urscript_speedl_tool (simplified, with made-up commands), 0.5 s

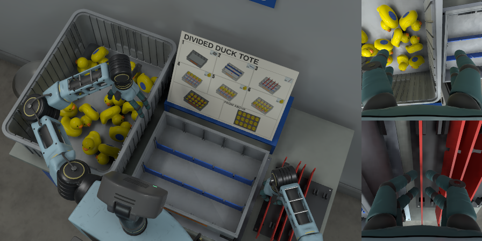R 305 1647 451, 0 100 1, 92 0 -40, 13, tips 18 -14 131, 19 15 132, -19 14 131, -19 -13 131. L -198 1443 727, 0 100 0, 85 0 -53, 112, tips 19 66 131, 19 -66 131, -19 -66 131, -19 66 131. Base. Camera 1699, -1 91 41, 100 1 0

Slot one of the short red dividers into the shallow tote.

right: speedl(in_tool([-0.001, -0.001, 0.005, 0.00, -0.01, 0.00]), a=5)
right: rq_move(250)
right: set_thumb([0.000, 0.012, 0.000])
right: set_index([0.000, -0.012, 0.000])
right: set_middle([0.000, -0.010, 0.000])
right: set_ring([0.000, 0.008, 0.002])
left: speedl(in_tool([0.000, 0.000, 0.000, 0.00, 0.00, 0.00]), a=5)
left: rq_move(0)
left: set_thumb([0.000, 0.000, 0.000])
left: set_index([0.000, 0.000, 0.000])
left: set_middle([0.000, 0.000, 0.000])
left: set_ring([0.000, 0.000, 0.000])
set_base([0.000, 0.000, 0.000])
